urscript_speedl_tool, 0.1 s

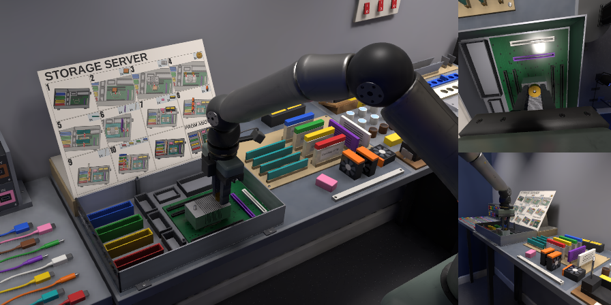R 13 761 911, 0 100 0, 51 0 -86, 23. Camera 825, 2 57 82, 100 -4 0

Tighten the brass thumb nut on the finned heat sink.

speedl(in_tool([0.002, 0.003, 0.002, 0.02, 0.03, 2.06]), a=5)
rq_move(225)
